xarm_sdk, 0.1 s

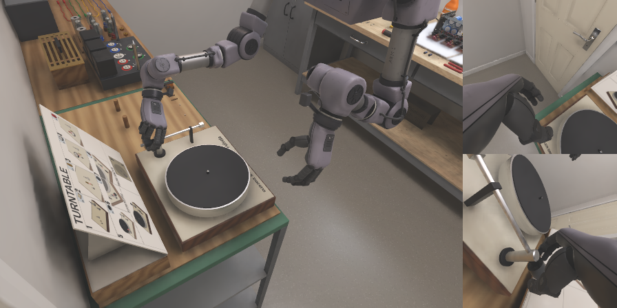R 624 -81 1001, 54 4 -84, -6 100 1, 47, tips 15 16 124, 23 78 126, 5 78 125, -11 40 65, -27 38 59. L 389 305 1141, 39 -49 -78, -23 -87 43, 52, tips 15 -13 124, 24 -81 125, 5 -81 125, -14 -81 122, -35 -80 110. Base. Camera 774 658 1697, -37 -58 -72, -86 51 4
right.set_servo_cartesian([624.2, -81.3, 1000.8, 179.3, 32.7, -176.7])
right.set_gripper_position(415)
right.move_thumb(14.5, 16.1, 124.2)
right.move_index(23.3, 78.2, 125.6)
right.move_middle(5.0, 77.8, 125.2)
right.move_ring(-11.3, 40.2, 64.8)
right.move_little(-27.0, 37.5, 58.7)
left.set_servo_cartesian([388.7, 304.6, 1140.6, 151.3, -27.2, -0.9])
left.set_gripper_position(464)
left.move_thumb(15.0, -13.1, 123.9)
left.move_index(23.6, -80.7, 125.1)
left.move_middle(5.0, -80.6, 124.6)
left.move_ring(-13.8, -80.8, 121.6)
left.move_little(-35.1, -80.5, 109.5)
base.move(0.0, 0.0, 0.0)

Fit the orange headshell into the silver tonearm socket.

right.set_servo_cartesian([624.3, -81.4, 1009.0, 179.3, 32.7, -176.7])
right.set_gripper_position(416)
right.move_thumb(14.6, 16.0, 124.2)
right.move_index(23.6, 77.8, 125.6)
right.move_middle(5.0, 76.9, 125.1)
right.move_ring(-11.5, 40.1, 65.0)
right.move_little(-27.4, 37.6, 58.8)
left.set_servo_cartesian([388.7, 304.6, 1140.7, 151.3, -27.2, -0.9])
left.set_gripper_position(463)
left.move_thumb(15.0, -13.3, 123.9)
left.move_index(23.6, -80.5, 125.1)
left.move_middle(5.0, -80.4, 124.5)
left.move_ring(-14.1, -81.4, 121.6)
left.move_little(-35.2, -80.6, 109.5)
base.move(0.1, 0.2, 0.0)
